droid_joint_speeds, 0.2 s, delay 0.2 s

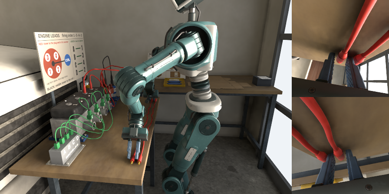R joints 64 52 -125 112 40 -96 -6, 275 -394 17, 0 -71 -70, 100 0 0, 22. L joints 67 45 -127 112 45 -97 -2, 277 359 17, 0 71 -71, -100 0 0, 22. Torso joints 448. Base. Camera 117 1041 512, 13 -94 -31, -99 -13 -2

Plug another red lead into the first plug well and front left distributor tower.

[0.00, 0.00, 0.00, 0.00, -0.01, 0.00, 0.01, 1.00, 0.00, 0.00, 0.00, 0.00, 0.00, 0.00, 0.00, 1.00, 0.000, 0.000, 0.000, 0.00]
